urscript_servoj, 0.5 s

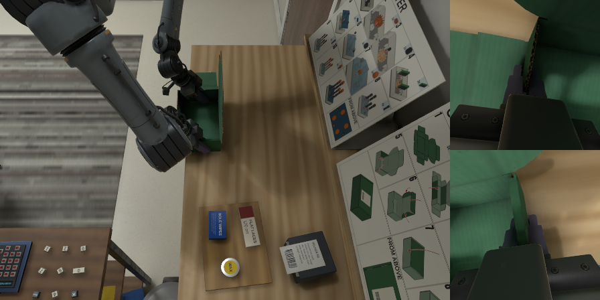R joints 34 25 -127 85 30 -60 97, 267 -117 807, 54 1 -84, 2 -100 0, 14. L joints 32 23 -126 83 30 -61 98, 258 112 802, 54 1 -84, 2 -100 0, 12. Torso joints 666. Base. Camera 316 -733 1831, 2 51 -86, 100 -1 1
servoj([0.5868, 0.4331, -2.2171, 1.4771, 0.5160, -1.0450, 1.6919]) # right
rq_move(217) # right
servoj([0.5529, 0.4088, -2.1971, 1.4508, 0.5209, -1.0726, 1.7152]) # left
rq_move(223) # left
set_torso([0.666])
set_base([0.000, 0.000, 0.0000])

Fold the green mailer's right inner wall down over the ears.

servoj([0.5859, 0.4157, -2.2437, 1.4505, 0.5484, -1.0372, 1.6885]) # right
rq_move(244) # right
servoj([0.5403, 0.5144, -2.0579, 1.6283, 0.3319, -1.1192, 1.7246]) # left
rq_move(188) # left
set_base([0.000, 0.000, -0.0001])
